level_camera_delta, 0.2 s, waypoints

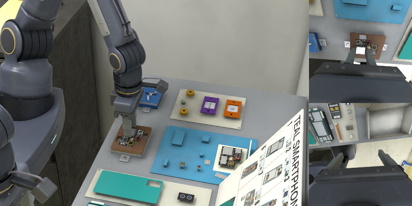R -233 650 500, 0 100 0, -28 0 -96, 110. L -67 844 1004, 0 100 0, -25 0 -97, 31. Base. Camera 879, 0 60 80, 100 0 0

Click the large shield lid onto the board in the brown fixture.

R500500500500500500500 L500497500500500500500 B500500500
